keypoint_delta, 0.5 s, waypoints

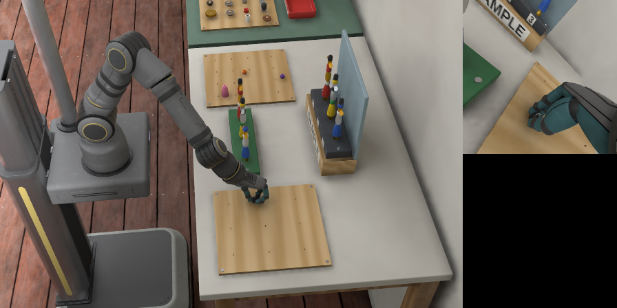R 27 1271 988, -1 100 0, 100 1 -10, 5, tips 12 29 105, 21 45 106, 5 47 106. Base. Camera 1286, -2 74 67, 100 3 0

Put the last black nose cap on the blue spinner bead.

R496413529506500498496500499t500504500i499497499m500499499 B501500500
